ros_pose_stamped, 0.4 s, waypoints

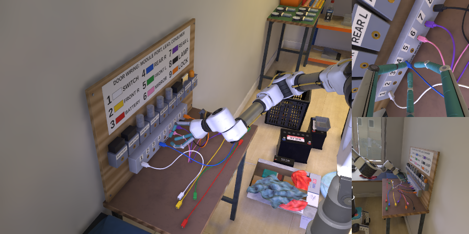R 676 -168 117, 75 -13 -65, -64 12 -76, 23, tips 0 -17 200, 15 9 200, -16 9 199. Base. Camera 268 870 1025, 29 -76 -58, -93 -36 0
pose: {position: {x: 0.6760, y: -0.1682, z: 0.1169}, orientation: {x: -0.584, y: 0.697, z: -0.316, w: 0.269}}
gripper: {position: 0.0227}
thumb: {thumb_x: 0.0000, thumb_y: -0.0175, thumb_z: 0.1998}
index: {index_x: 0.0152, index_y: 0.0091, index_z: 0.1997}
middle: {middle_x: -0.0158, middle_y: 0.0089, middle_z: 0.1993}
base: {forward: 0.0000, left: 0.0000, turn_left: 0.000}

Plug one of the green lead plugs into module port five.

pose: {position: {x: 0.5630, y: -0.2650, z: 0.1322}, orientation: {x: -0.406, y: 0.819, z: -0.361, w: 0.183}}
gripper: {position: 0.0237}
thumb: {thumb_x: 0.0000, thumb_y: -0.0178, thumb_z: 0.1999}
index: {index_x: 0.0158, index_y: 0.0094, index_z: 0.1998}
middle: {middle_x: -0.0156, middle_y: 0.0092, middle_z: 0.1992}
